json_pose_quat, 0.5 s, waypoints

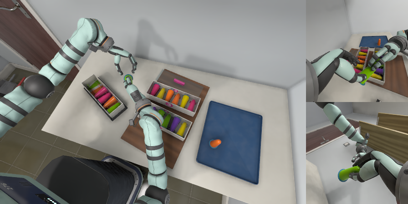R 560 -35 242, 60 60 -53, 21 51 83, 17, tips 13 24 105, 18 54 106, 4 54 105. L 600 -5 266, -46 -31 -83, -65 76 7, 37, tips 13 -14 104, 17 -65 106, 4 -64 105. Base. Camera 317 -292 760, 36 22 -91, 43 -90 -5
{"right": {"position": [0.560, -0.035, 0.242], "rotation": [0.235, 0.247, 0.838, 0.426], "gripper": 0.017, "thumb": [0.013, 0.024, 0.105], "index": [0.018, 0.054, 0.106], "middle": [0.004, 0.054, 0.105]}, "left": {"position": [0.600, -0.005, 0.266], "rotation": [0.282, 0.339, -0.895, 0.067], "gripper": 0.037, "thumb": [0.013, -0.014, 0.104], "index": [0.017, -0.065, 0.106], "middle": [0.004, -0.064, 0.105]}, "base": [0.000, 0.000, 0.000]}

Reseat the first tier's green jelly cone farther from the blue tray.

{"right": {"position": [0.547, -0.049, 0.274], "rotation": [0.219, 0.247, 0.840, 0.430], "gripper": 0.003, "thumb": [0.014, 0.033, 0.103], "index": [0.017, 0.047, 0.104], "middle": [0.004, 0.051, 0.104]}, "left": {"position": [0.625, 0.009, 0.234], "rotation": [0.265, 0.322, -0.902, 0.110], "gripper": 0.032, "thumb": [0.013, -0.016, 0.104], "index": [0.017, -0.063, 0.106], "middle": [0.004, -0.062, 0.105]}}
